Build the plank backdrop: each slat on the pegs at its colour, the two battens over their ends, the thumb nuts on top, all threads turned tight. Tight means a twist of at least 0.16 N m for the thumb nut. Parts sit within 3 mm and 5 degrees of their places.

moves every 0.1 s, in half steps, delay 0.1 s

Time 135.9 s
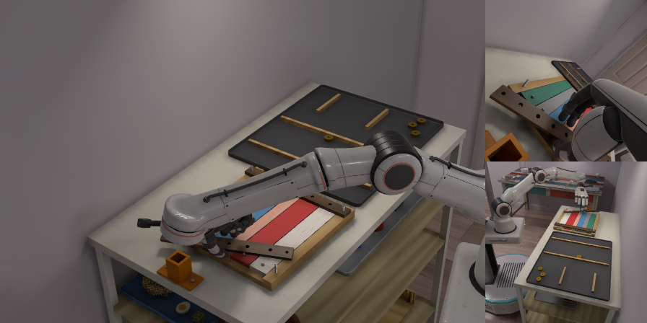C534 R478771575516596523528473592038t521537676i534596678m509596678r486557594l470556585e565699545

R506500500502492510500
R506500498501492508500
R504498498500496506500
hold
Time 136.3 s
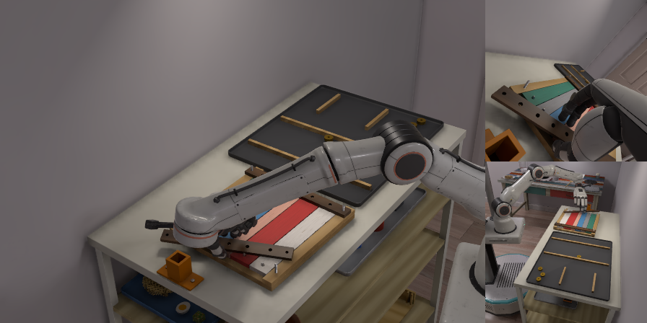C534 R479772575509596525525473593038t521537676i534596678m509596678r486557594l470556585e569693545

hold
hold
Rt500505500i500495500m500495500
Rt500510500i500489500m500490500
Rt500503500i500498500m500499500l501500499
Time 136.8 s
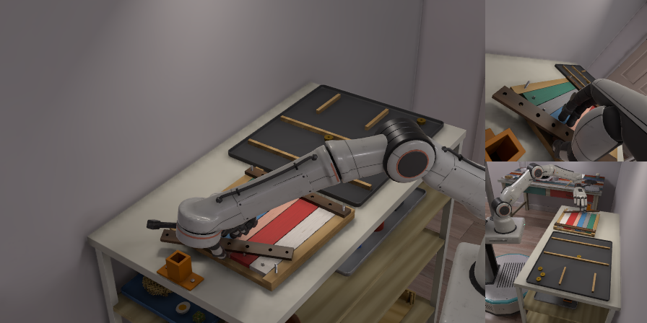C534 R479772575508596525525473593036t521538676i534595678m509595678r486557594l470556585e570692545

Rt501506498i499498499m500499499r500501497l501500497
Rt501512497i499497498m500497498r500500496l501500496
Rt501512496i499495498m500495498r500500496
Rt501512497i499493498m500494498r500500496l501501496
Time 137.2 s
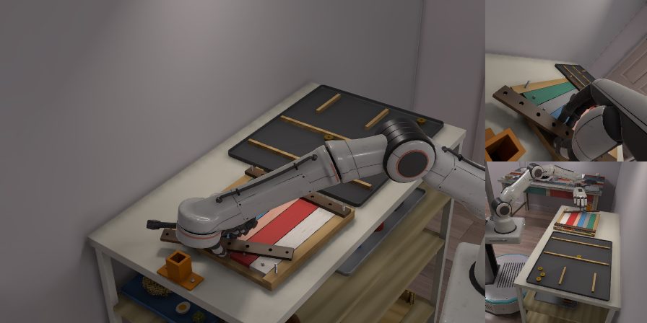C534 R479772574508596525525473593026t521543676i533591678m509591677r486557591l470556582e569692545

Rt501512497r500500496
Rr500501496l501501497
Rr499501496l500501497
Rr499501496l500500497
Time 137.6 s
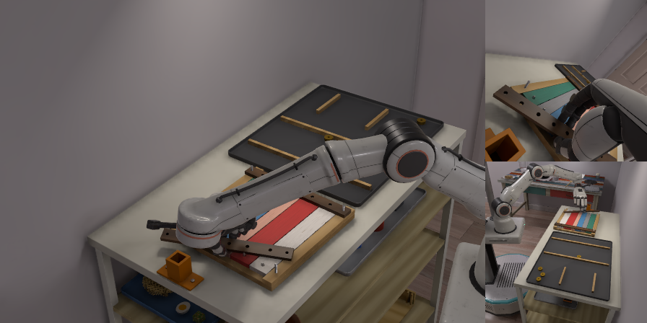C534 R479772575508596525525473593025t521544676i533590677m509590677r487557586l471557578e569692545

Rr499501496l500501497
R503490501
R503480501r500502498l500501498
R503476503496500502500
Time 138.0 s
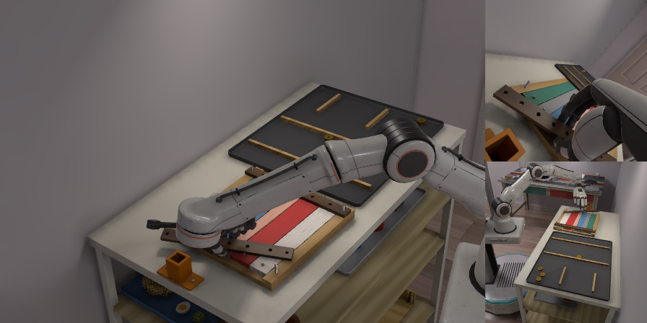C534 R479771575508596525525473593025t521544676i533590677m509590677r486558581l469558574e570692545

R503480503491500504500
R504482505484498504500r499502499l500501499
R504480505481498506500
R503478507477500507500
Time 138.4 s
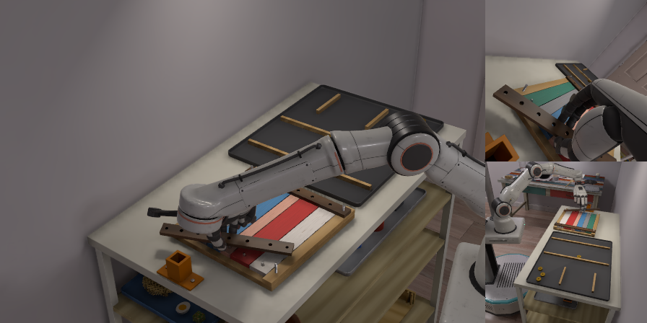C534 R479768575506598519525480595025t521544676i533590677m509590677r486560580l469559573e572689547

R505480507476500505500
R505484507481504506500
R504490505489512505500
R503494503494518502500
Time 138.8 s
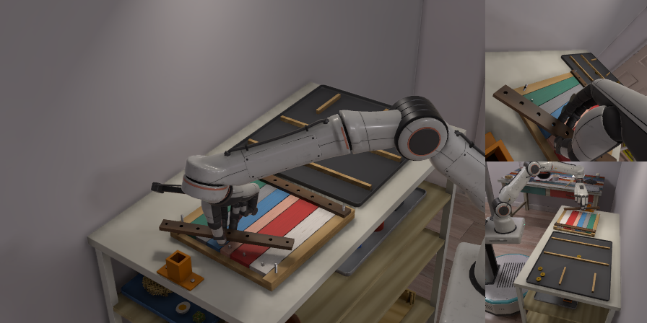C534 R479764575501600503526497596025t521544676i533590677m509590677r485561580l469560572e576684551

R503498503498522501500
R503496503500522500500
R503498503500522500500
R503498503500524500500
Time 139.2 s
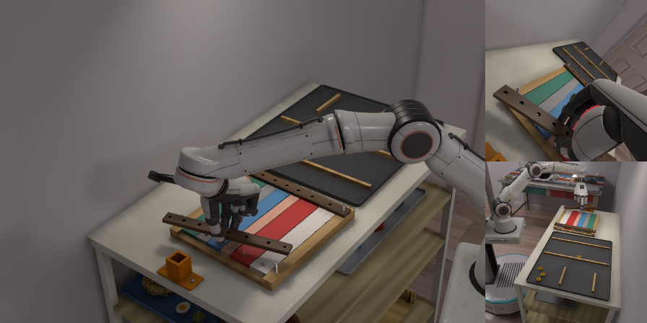C534 R479763575500600500541499591025t521544676i533590677m509591677r485561580l469560572e573687552

R503500503500524500500
R503500503500522500500
R503500503498520501500
R503500503497514499500
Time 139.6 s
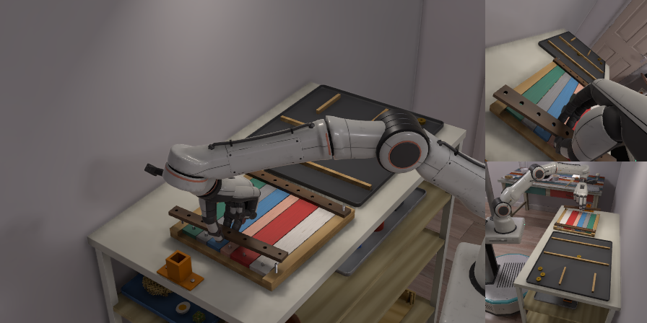C534 R479764576500600501557499582025t521544676i533590677m509591677r485561580l469560572e568693553

R503498503499510498500
R503498501500506500500
R503498501
hold
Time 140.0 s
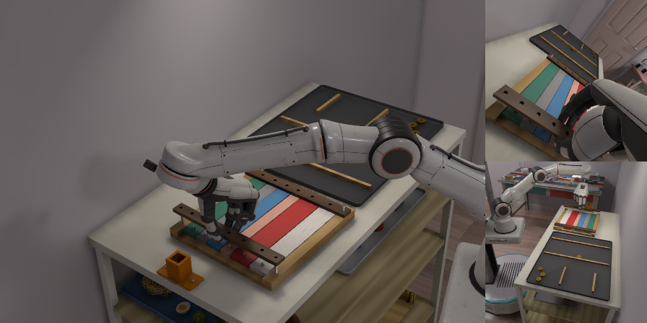C534 R479764576500600500564500577025t521544676i533590677m509591677r485561580l469560572e566696554

hold
R503496501500500500500
hold
hold
R503504501501500497500t500512497i500495499
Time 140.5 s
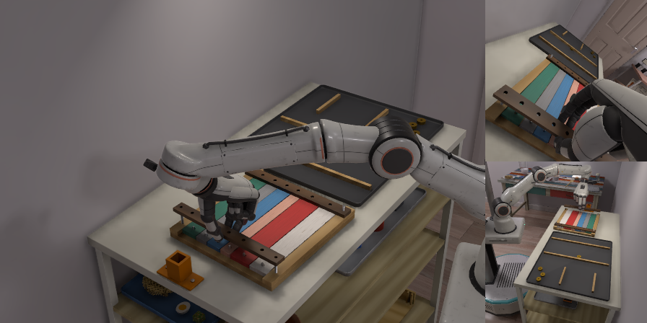C534 R479764576500600500564500577025t521544676i533590677m509590677r485561580l469560572e566696554

R501508502502500495500
R500510500504500494500
R500506500
R503504501501500497500
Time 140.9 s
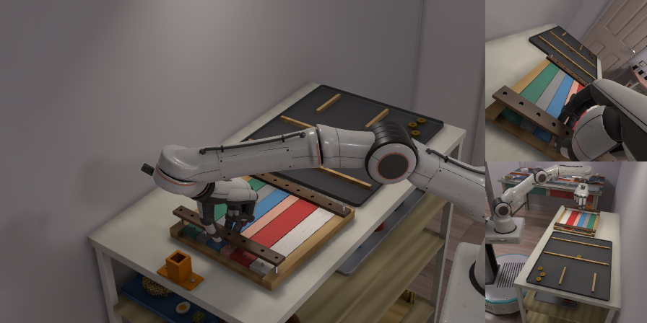C534 R479765576504600502564496577025t521544676i534590678m509591677r485561580l469560572e563699553

hold
hold
hold
R503498501501502502500
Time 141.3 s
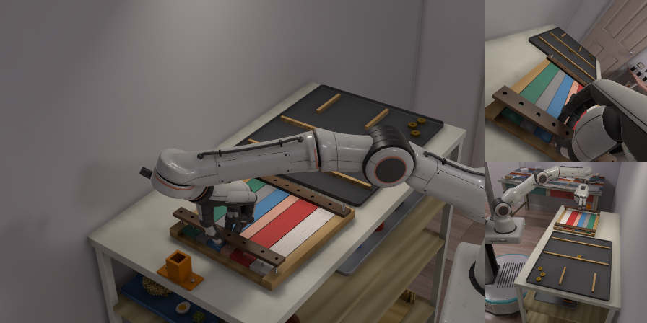C534 R479766576505600503564495577025t521544676i534590678m509591677r485561580l469560572e563701553

R502498499503504501500
hold
R503500501
hold
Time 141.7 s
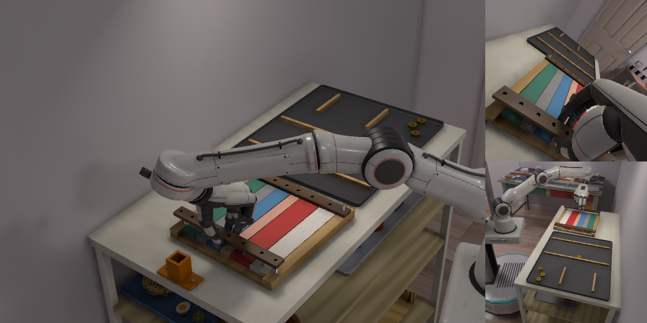C534 R479766576505600504565494576025t521544676i534590678m509591677r485561580l469560572e562702553

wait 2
R503500501
R503504501499500503500
R503506501
R505504502
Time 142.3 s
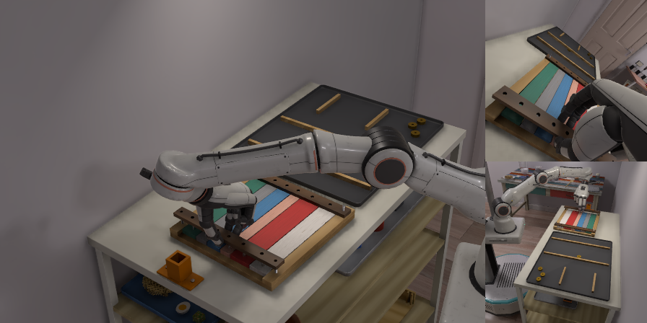C534 R479767576504600503565495576025t521544676i534590678m509591677r485561580l469560572e563701553

hold
R503498501
hold
hold
hold
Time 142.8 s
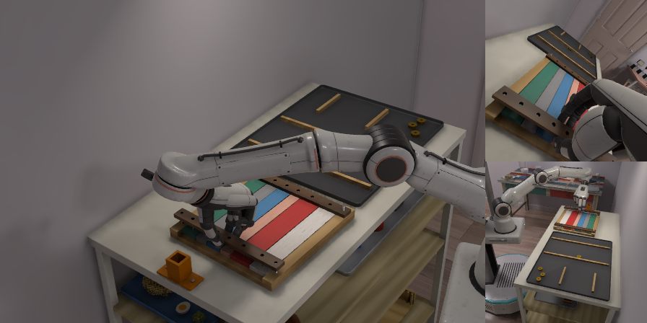C534 R479768576504600503565495576025t521544676i534590678m509591677r485561580l469560572e563700553

R503502501
R503508501
R503512501
R503510501
R503508501
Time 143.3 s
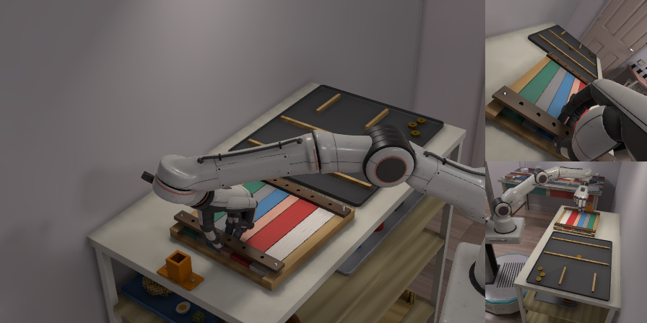C534 R479770576504600503565495576025t521544676i534590678m509591677r485561580l469560572e563701553

R503508501
hold
R503500501
hold
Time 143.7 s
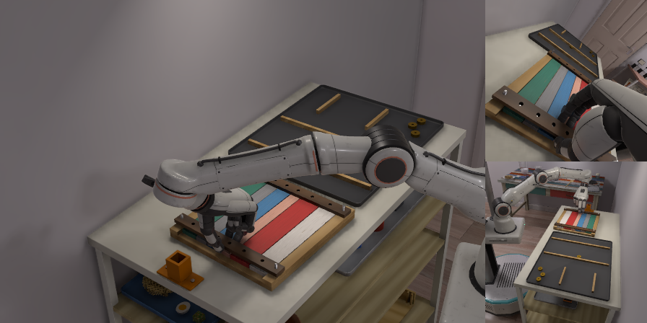C534 R479772576504600503565495576025t521544676i534590678m509591677r485561580l469560572e563701553

hold
Rt501506499i500497499m499497499
Rt500501500i500499500m500499500
Rt500499500i500501500m500501500
Rt500499500i500502500m500502500
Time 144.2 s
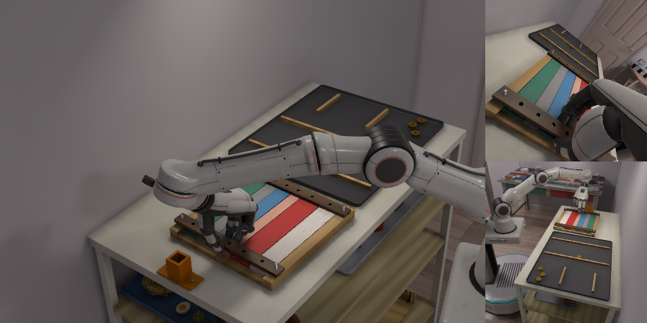C534 R479772576504600503565495576027t521543676i534590677m509591677r485561580l469560572e563701553

Rt500499500i500503500m500503500
Rt500498499i500504500m500503500
Ri500504501
Ri500504501
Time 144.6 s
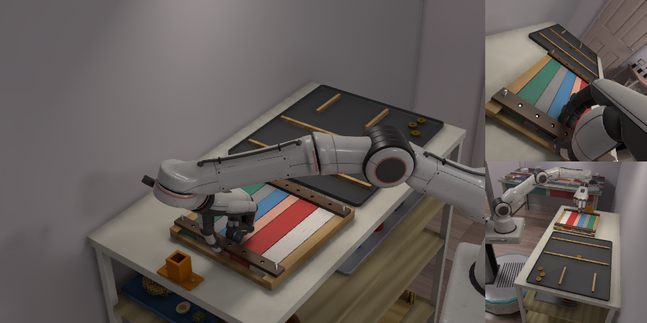C534 R479772576504600503565495576031t521541676i534592677m509594677r485561580l469560572e563701553

Rt500499500
Ri500503500
Rr501500500l499500500
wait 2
R503476501t501497501m500501500r500496514l503496512
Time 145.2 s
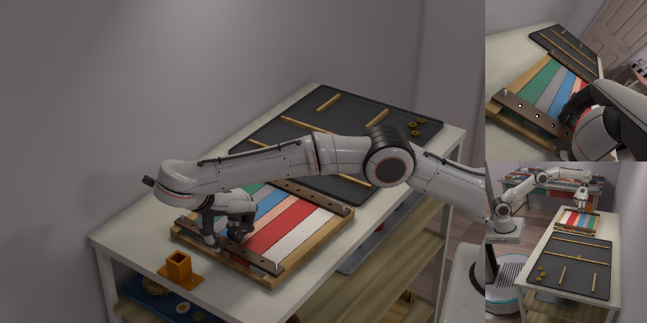C534 R479772576504600503565495576035t521539675i534596678m509595677r486561580l467560572e563701553

R506456504t501501500i500499500m500499500r499496513
R521446520t501507499i499496499m500496499r499499506l502498506
R537450537499498498500t500500501i500499501m500499501r500500503l500500503
R550464549499488498500t500498501i500501501m500501501r500500502
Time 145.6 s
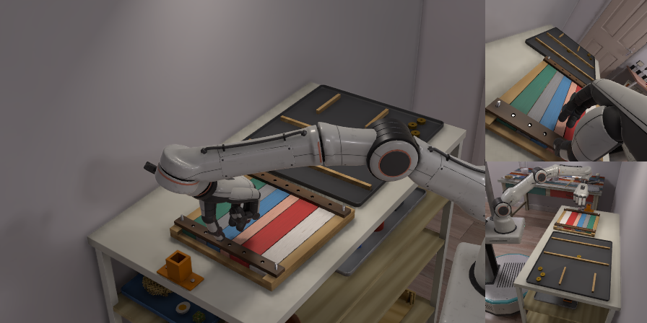C534 R482763579504600503565495576030t522542675i533594677m509593677r486557591l470556582e565697554

R557482555500478500500t500504500i500498500m500498500r500501500l501500500
R568492565501476502500t500501500i500498500m500499500r500500501l501500500
R577496572500476500500t500506499i500496499m500497499r500500499l500500499
R579498576500476500500t500497500i501500500m500501500r500500501l500500501
